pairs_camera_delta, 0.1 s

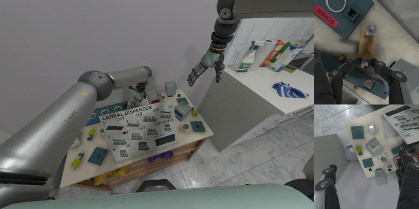R 243 -124 539, 0 67 74, -100 4 -4, 126, tips 0 -75 145, 23 74 147, 0 74 147, -23 74 147. L -144 -18 825, -21 53 82, 56 -62 55, 15, tips 0 16 145, 23 -100 132, 0 -16 147, -23 -100 132. Base. Head -3 48. Camera 709, 0 -67 -75

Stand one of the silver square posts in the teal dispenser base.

R: position x=+0 y=+0 z=+0 | L: position x=+0 y=-6 z=-8 grip=-14 thumb thumb_x=+0 thumb_y=-12 thumb_z=-5 index index_x=+0 index_y=+5 index_z=+4 middle middle_x=+0 middle_y=+19 middle_z=-8 ring ring_x=+0 ring_y=+5 ring_z=+4 | base forward=+0 left=+0 turn_left=+0.0 | head pan=+0.0 tilt=-0.1
